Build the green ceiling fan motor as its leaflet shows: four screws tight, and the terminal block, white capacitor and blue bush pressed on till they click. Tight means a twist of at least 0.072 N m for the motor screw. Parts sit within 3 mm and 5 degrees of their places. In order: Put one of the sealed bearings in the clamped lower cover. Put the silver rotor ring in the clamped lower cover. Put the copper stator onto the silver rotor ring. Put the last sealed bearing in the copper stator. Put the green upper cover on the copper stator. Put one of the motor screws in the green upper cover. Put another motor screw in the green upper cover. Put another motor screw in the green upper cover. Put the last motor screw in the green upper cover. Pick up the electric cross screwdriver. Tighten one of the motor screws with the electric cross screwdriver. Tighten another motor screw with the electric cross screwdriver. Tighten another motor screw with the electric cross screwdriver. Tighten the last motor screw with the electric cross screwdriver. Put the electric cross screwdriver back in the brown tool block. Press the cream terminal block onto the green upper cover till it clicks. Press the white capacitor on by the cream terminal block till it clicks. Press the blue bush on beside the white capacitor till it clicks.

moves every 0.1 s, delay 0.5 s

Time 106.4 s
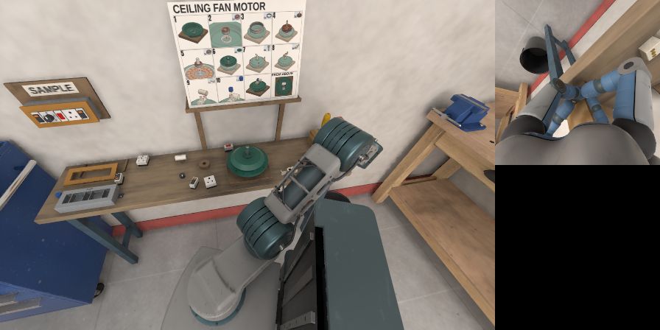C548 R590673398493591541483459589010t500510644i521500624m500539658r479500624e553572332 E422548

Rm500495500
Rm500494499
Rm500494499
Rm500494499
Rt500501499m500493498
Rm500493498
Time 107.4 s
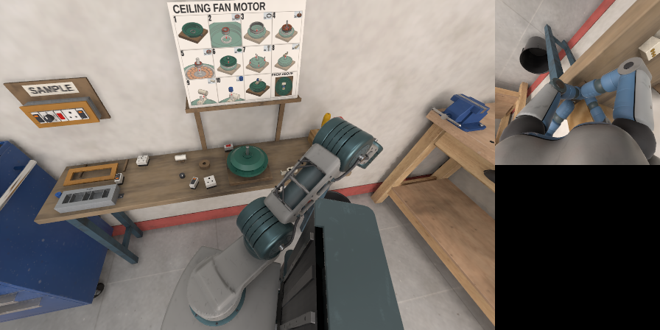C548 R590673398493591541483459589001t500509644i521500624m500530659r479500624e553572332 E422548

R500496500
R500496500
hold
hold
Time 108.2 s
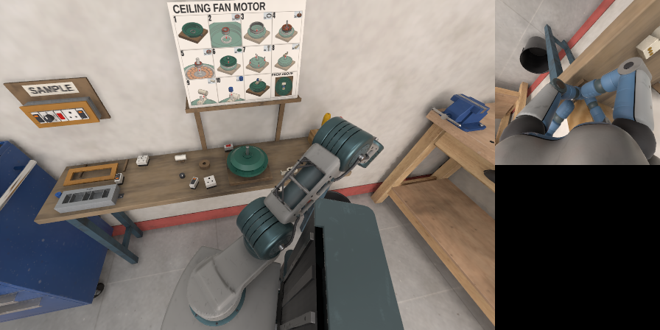C548 R590672398493591541483459590000t500510645i521500624m500529659r479500624e553571332 E422548

R472484509501494494500
R459484515500492490500
R454484516500491489500
R451484517500490489500
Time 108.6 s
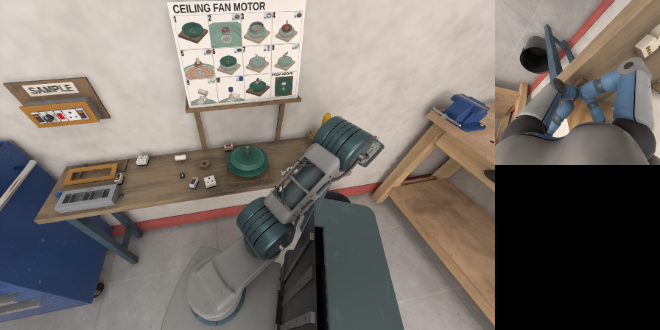C548 R590670398493591541483459589000t500510645i521500624m500528659r479500624e552571332 E422548

R452485516500489491500
R451485517500488493500t500500499m500494499e468488499
R451486517499487496500
R453487517499486499500t500501498m500493498
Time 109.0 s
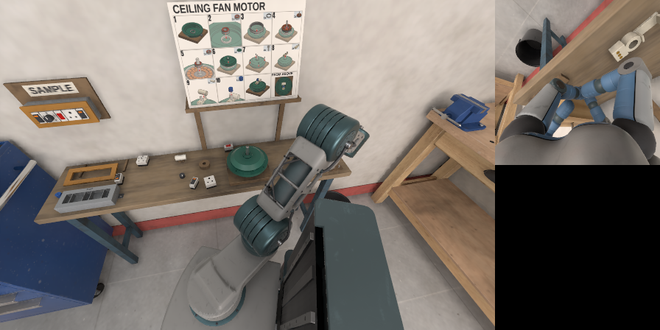C548 R577664402499591541472460587000t500510645i521500624m500529659r479500624e542563332 E422548

R453489517498484502500t500502498m500492497
R457491516497484505500t500503497
R461492515497484508500t500501500m500499500
R464493514497484509500t500500501m500502500
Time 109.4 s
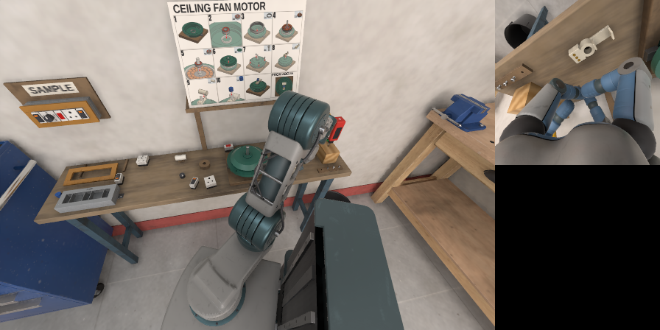C548 R557657409503591542453464581000t500509645i521500624m500528659r479500624e526556333 E422548

R477496508498490506500m500502501
hold
hold
hold
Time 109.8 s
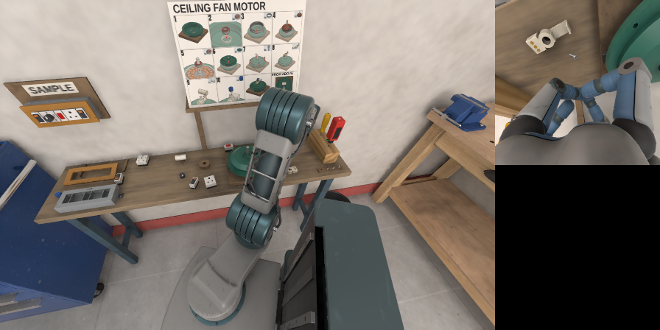C548 R538653416491592539438464570000t500510643i521500624m500522657r479500624e519555335 E422548

hold
R500500500
Rm500503500
hold
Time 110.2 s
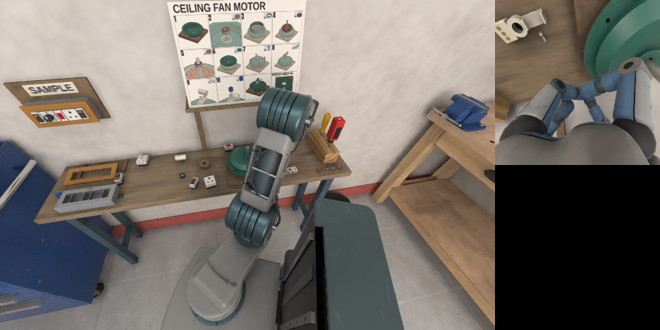C548 R530651419480592535432462563000t500510644i521500624m500524658r479500624e520557339 E422548

hold
Rm500503499
Rm500503499
Rm500503499
Rm500504500
Rm500504500
Rm500505500
Rm500505500
Rm500505500
